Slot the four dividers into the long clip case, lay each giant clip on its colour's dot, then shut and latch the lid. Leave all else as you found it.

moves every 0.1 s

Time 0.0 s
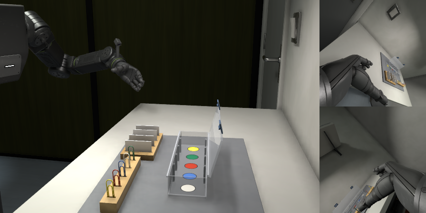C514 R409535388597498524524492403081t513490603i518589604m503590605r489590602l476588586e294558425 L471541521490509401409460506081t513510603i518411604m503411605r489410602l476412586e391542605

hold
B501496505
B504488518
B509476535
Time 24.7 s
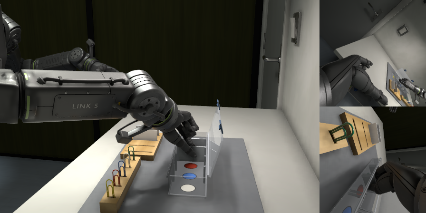C514 R514565412559581498506498600000t510533604i519545605m505544604r492536547l482535543e423518358 L458541523526509404413459473081t513510603i518411604m503411605r489410602l476412586e353542573

R500497499t501499499i500503500m500502500
R499494500t500499499i500503500m500503500
R498486500t501493500i500508500m500507501r500498502l500499502
R497478502m500506501r500499502l500499503
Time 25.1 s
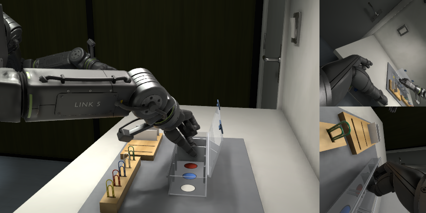C514 R514564411558581498506498600006t511530604i519549605m505549604r492536548l482535544e423518357 L458541523526509404413459473081t513510603i518411604m503411605r489410602l476412586e353542573

R489471510500501500500i501504500m500504501r500498505l501498504e498480493
R479469521500503500500t501498501r500500504l500500503
R465475535499504500500m500501500r500499502l500500502
R456484546499505501500r500500502
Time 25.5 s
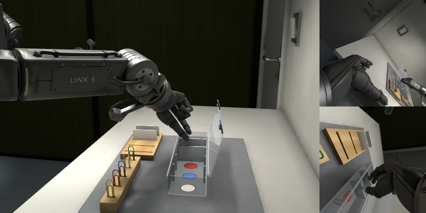C514 R509555417558581496508499600015t512525605i520554605m505553605r492535552l482534548e422511355 L458541523526509404413459473081t513510603i518411604m503411605r489410602l476412586e353542573

R450490552499505501500m500501500l500500501
R449495553500505501500r500500502l500500501
R455502546500505501500r500500502
R464510537501504501500
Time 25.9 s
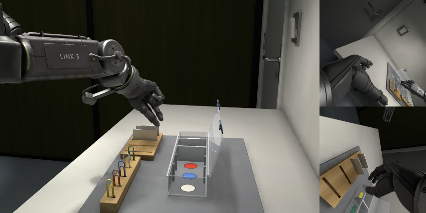C514 R493553433557582491514501599016t512525605i520554605m505554605r492534554l482534549e423507355 L458541523526509404413459473081t513510603i518411604m503411605r489410602l476412586e353542573

R477519523l501499501
R488524511
R495526504
R498524500500500500500
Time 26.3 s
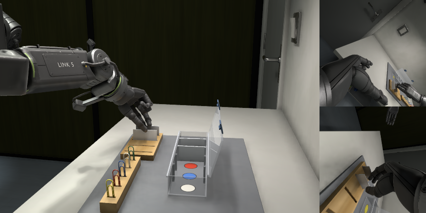C514 R488560439556582491516500599016t512525605i520554605m505554605r492534555l482533550e424512357 L458541523526509404413459473081t513510603i518411604m503411605r489410602l476412586e353542573

R498517499
hold
hold
hold
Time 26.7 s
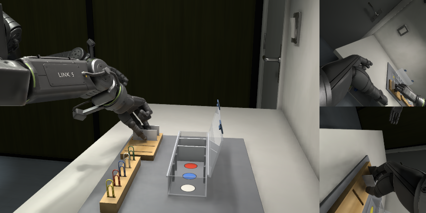C514 R488564439556582491516500599016t512525605i519553605m505554605r492534555l482533550e424515357 L458541523526509404413459473081t513510603i518411604m503411605r489410602l476412586e353542573

Ri501500501
hold
Rt500506500i501497501m500496501
Ri500495500
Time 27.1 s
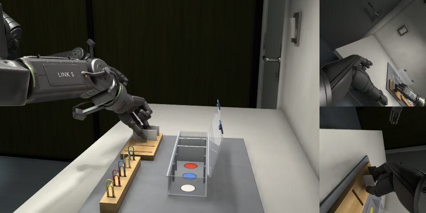C514 R488563440557582491516500599011t512528605i520552606m505552606r492534555l482533550e424515357 L458541523526509404413459473081t513510603i518411604m503411605r489410602l476412586e353542573

Rt500506500i500494500m500495500
Rt500506499i500492499m500494499
Rt500506500i500492499m500494500
Rt500504500i500492499m500495500
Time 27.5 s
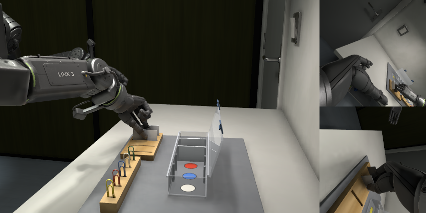C514 R488563440557582491516500599002t512533605i520549607m505546606r492534555l482533550e424515357 L458541523526509404413459473081t513510603i518411604m503411605r489410602l476412586e353542573

R500499498t501502499i500495498m500499499
R500492498t501507497i499495498m500497498r500500499
R500482499t502511496i499496498m500496497r500500497l500500498
R499470499t501508497i500500499m500497498
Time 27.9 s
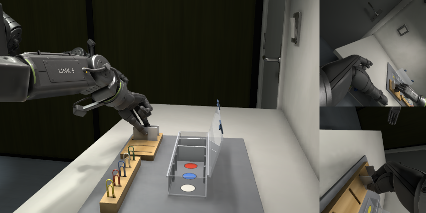C514 R488560439556582491516500599000t512533605i519543606m505545605r492534553l482533549e424514357 L458541523526509404413459473081t513510603i518411604m503411605r489410602l476412586e353542573

R498466499i500500499m500498499l500500498
R499466499r500500498l500500498
R499474500r500500498e502483500
R499484500
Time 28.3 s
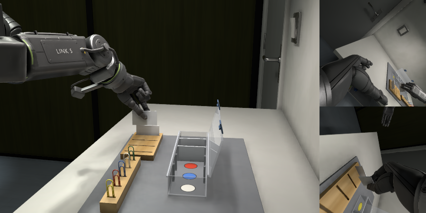C514 R488551439556582491516500599000t512533604i519543606m506545605r492534551l482533546e424508356 L458541523526509404413459473081t513510603i518411604m503411605r489410602l476412586e353542573

Ri500501499r500501498l500501498
hold
hold
hold
R505499489501501501500
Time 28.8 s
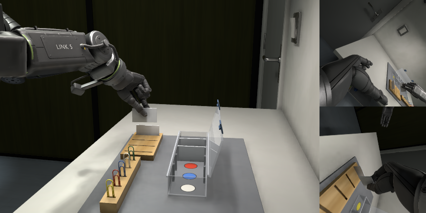C514 R488550439556582491516500599000t512533604i519544606m506545605r492535549l482534545e424506356 L458541523526509404413459473081t513510603i518411604m503411605r489410602l476412586e353542573

R512499478
R522498461502502503500
R528499449503503504500
R534498439504504505500
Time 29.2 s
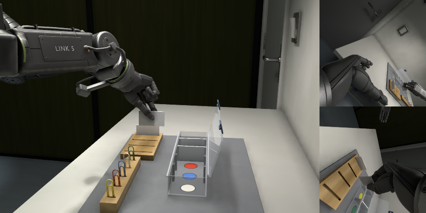C514 R492550432554583491517500598000t512533604i519544606m506545605r492535549l482534545e421506353 L458541523526509404413459473081t513510603i518411604m503411605r489410602l476412586e353542573

R536498435504504505500
R536498436504504504500t502509497i500500499m499496498
R533498441504503504500t502510497i500500499r499501499l500501499
R527502452503503503500i500499499r499501498
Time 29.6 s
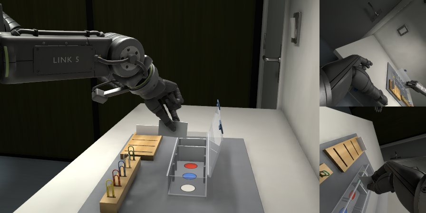C514 R505549409549587493522496597000t512533604i519544606m505545605r492535549l482534544e418507350 L458541523526509404413459473081t513510603i518411604m503411605r489410602l476412586e353542573

R521506465502502502500i500499499l500501499
R514508479501501501500l500500499
R508508490t501508497i500500499
R504505497t501507498i500501500m500497499
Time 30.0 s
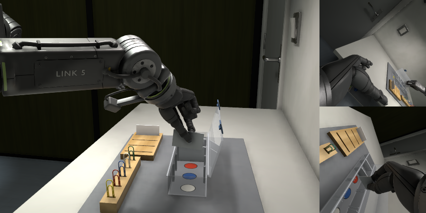C514 R511552400546588494524494597000t512533605i520544606m505545605r491536547l481535543e419510351 L458541523526509404413459473081t513510603i518411604m503411605r489410602l476412586e353542573

R502503499r500500501l501500501
Rt501508497i500501499
R499501500
R499500500
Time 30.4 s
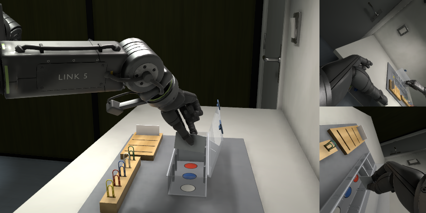C514 R512553400546588494524494597000t512533604i519544606m505545605r491536548l482535544e420510352 L458541523526509404413459473081t513510603i518411604m503411605r489410602l476412586e353542573

hold
hold
R499500500500499500500
R499501500499498500500
R500503500
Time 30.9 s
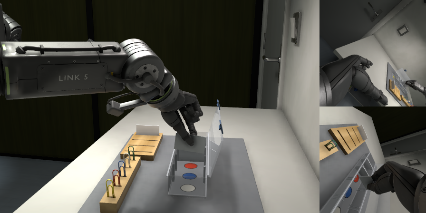C514 R512553400546588494523495597000t512533604i519544606m505545605r491536549l482535544e420510352 L458541523526509404413459473081t513510603i518411604m503411605r489410602l476412586e353542573

R501505500
R502506500500499501500
R502507500500499500500
R500506500499499496500e499500499
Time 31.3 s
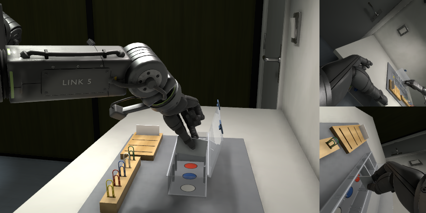C514 R513555400546588494521495598000t512533604i519544606m505545605r491536549l482535544e421512353 L458541523526509404413459473081t513510603i518411604m503411605r489410602l476412586e353542573

R498506500499500492500
R497504499499500492500
Rt502509497i501500499m500497498
Rt502510497i500500499m500496498
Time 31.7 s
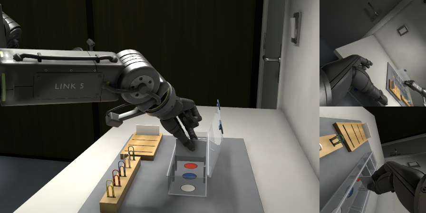C514 R512556400553585493521495598000t512533604i520543606m505545605r491536549l482535544e419512351 L458541523526509404413459473081t513510603i518411604m503411605r489410602l476412586e353542573

Ri500500499r500500499l500500499
Ri500500499
Ri500500499
R500504500500501499500t503519492i499496498m499492496
R499510500500501497500t505529484i498490494m499487492l500500501
R498516500499501496500t506535478i497487492m499484490
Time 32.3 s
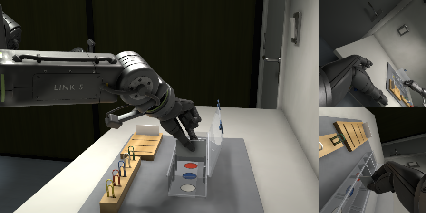C514 R512556400554584493521494598000t512534604i520543606m504545604r491536548l482535543e418512351 L458541523526509404413459473081t513510603i518411604m503411605r489410602l476412586e353542573

R498521499t506534479l501500500
R498525500500500498500i497487493l500500499
R499530500t508532480i499486493
R499528500
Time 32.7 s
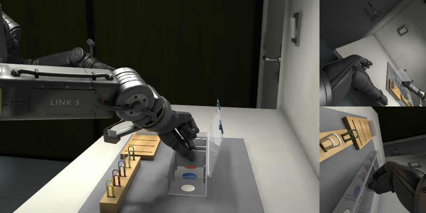C514 R512563400557582493521494598000t511535603i518544605m504545604r491536548l481535543e417515351 L458541523526509404413459473081t513510603i518411604m503411605r489410602l476412586e353542573

hold
R498515500i494486493m500485492r500501499
hold
R499514500
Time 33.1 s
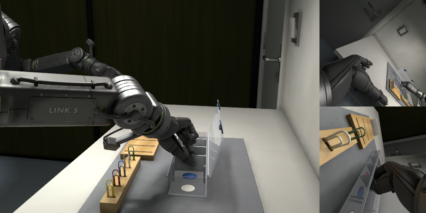C514 R512565400558581493522493597000t509535603i519543605m504544604r491536547l481535543e417517351 L457541523526509404413460473081t513510603i518411604m503411605r489410602l476412586e353542573

Rt508532481i496484492
Rt506525487i498488494m501488494
R501509500t502509497i499496498m500496498
R501505500t501500500i500501500m501500500
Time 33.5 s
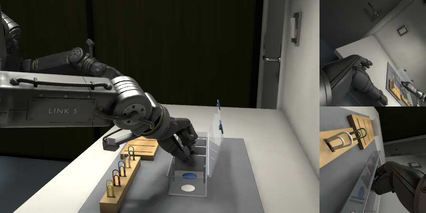C514 R511565400558581493522493597000t507534603i519543604m501545604r491537547l481535543e417517351 L457541523526509404413460473081t513510603i518411604m503411605r489410602l476412586e353542573

R501501499t502499500i500502500m502501500
R501497500t502499500i500502500m501502500
R499494500t501499500i500503500m500502500
R498492500t501495500i500507500m500506500r500499501l500500501
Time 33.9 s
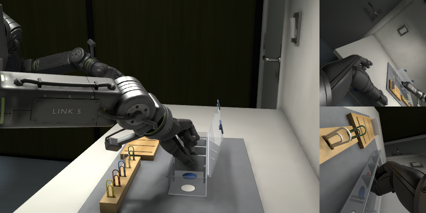C514 R512565400556582493521494598002t509532604i519546605m503547604r491537547l481535543e417517351 L458541523526509404413459473081t513510603i518411604m503411605r489410602l476412586e353542574

R498485500t502493500i500507500m501506500r500500503
R498478502t503494501i501505501m502505501r500499504l501498504
R493471514499500500500i501503501r500497504l501497504e502481498
R485470529499499500500r500498504l501499504e502478498
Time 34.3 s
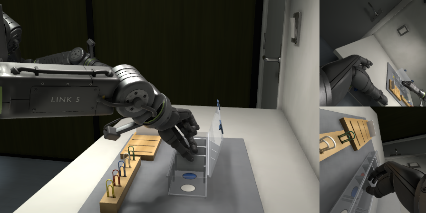C514 R511559401556582492521494598015t512525604i520553605m505553605r492535551l482533546e417514350 L458541523526509404413459473081t513510603i518411604m503411605r489410602l476412586e353542573

R477476547498499500500t501500500r500499504l500500503
R471485560498498500500
R467492567498498500500
R466495570498497500500r500500501l501500501
